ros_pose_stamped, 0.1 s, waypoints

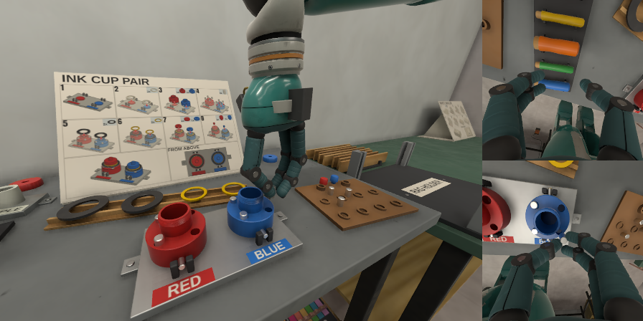R 369 -166 91, 2 -9 -100, 17 -98 9, 1, tips 0 -9 145, 12 12 147, -12 5 145. L 396 249 114, -1 2 -100, 29 -96 -2, 53, tips 0 36 146, 12 -35 146, -12 -35 146. Base. Head -23 20. Camera 193 -37 209, 86 -37 -34, -40 -92 0
right_pose: {position: {x: 0.3690, y: -0.1665, z: 0.0906}, orientation: {x: 0.995, y: 0.086, z: 0.006, w: 0.044}}
right_gripper: {position: 0.0006}
right_thumb: {thumb_x: 0.0000, thumb_y: -0.0092, thumb_z: 0.1452}
right_index: {index_x: 0.0115, index_y: 0.0124, index_z: 0.1466}
right_middle: {middle_x: -0.0115, middle_y: 0.0046, middle_z: 0.1451}
left_pose: {position: {x: 0.3959, y: 0.2486, z: 0.1143}, orientation: {x: -0.989, y: -0.148, z: 0.002, w: 0.011}}
left_gripper: {position: 0.0535}
left_thumb: {thumb_x: 0.0000, thumb_y: 0.0358, thumb_z: 0.1456}
left_index: {index_x: 0.0115, index_y: -0.0351, index_z: 0.1462}
left_middle: {middle_x: -0.0115, middle_y: -0.0345, middle_z: 0.1464}
base: {forward: 0.0000, left: 0.0000, turn_left: 0.000}
head: {pan: -0.408, tilt: 0.350}

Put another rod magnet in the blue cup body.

right_pose: {position: {x: 0.3692, y: -0.1610, z: 0.0816}, orientation: {x: 0.994, y: 0.103, z: 0.009, w: 0.040}}
right_gripper: {position: 0.0000}
right_thumb: {thumb_x: 0.0000, thumb_y: -0.0050, thumb_z: 0.1428}
right_index: {index_x: 0.0115, index_y: 0.0073, index_z: 0.1447}
right_middle: {middle_x: -0.0115, middle_y: 0.0043, middle_z: 0.1450}
left_pose: {position: {x: 0.3961, y: 0.2473, z: 0.1145}, orientation: {x: -0.989, y: -0.146, z: 0.001, w: 0.012}}
left_gripper: {position: 0.0533}
left_thumb: {thumb_x: 0.0000, thumb_y: 0.0364, thumb_z: 0.1455}
left_index: {index_x: 0.0115, index_y: -0.0357, index_z: 0.1462}
left_middle: {middle_x: -0.0115, middle_y: -0.0347, middle_z: 0.1464}
base: {forward: -0.0004, left: -0.0007, turn_left: 0.000}
head: {pan: -0.406, tilt: 0.350}
